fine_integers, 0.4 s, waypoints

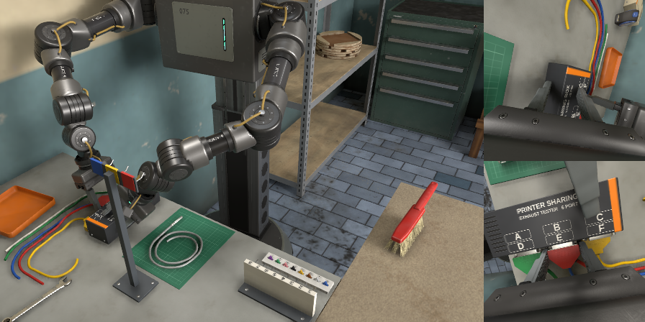R 584 -85 51, 2 23 -97, 100 -7 0, 57. L 640 -5 54, 22 -64 -74, -6 -77 64, 50. Base. Camera 1273 729 839, -74 -39 -56, -45 89 -2
58390,-8483,5137,-21722,-20246,-2610,5661,63965,-506,5445,24236,243,3043,5023,0,0,0

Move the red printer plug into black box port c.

58634,-8519,4667,-21545,-20062,-2790,5661,63929,-626,3559,24565,246,2943,4198,-6,-1,4
